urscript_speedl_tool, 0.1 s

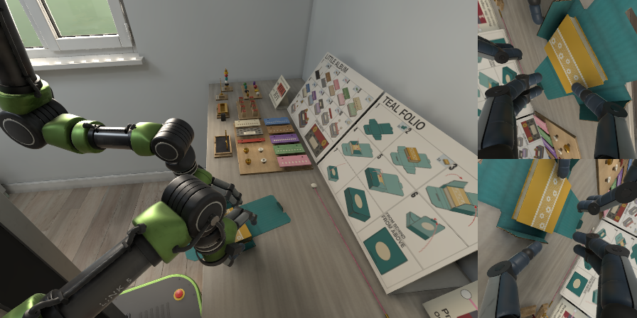R -2 478 306, 43 70 56, 32 -70 64, 48, tips 0 -33 146, 12 32 146, -12 33 147. L -42 489 396, 69 71 -16, -65 70 28, 45, tips 0 31 145, 12 -31 146, -12 -31 146. Base. Camera 1346, -2 63 77, 100 3 0

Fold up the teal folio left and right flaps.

speedl(in_tool([0.020, 0.002, 0.016, 0.00, 0.00, 0.00]), a=5) # right
rq_move(157) # right
set_thumb([0.000, 0.000, 0.000]) # right
set_index([0.000, 0.000, 0.000]) # right
set_middle([0.000, 0.000, 0.000]) # right
speedl(in_tool([0.000, 0.000, 0.000, 0.00, 0.00, 0.00]), a=5) # left
rq_move(141) # left
set_thumb([0.000, 0.000, 0.000]) # left
set_index([0.000, 0.000, 0.000]) # left
set_middle([0.000, 0.000, 0.000]) # left
set_base([0.000, 0.000, 0.00])
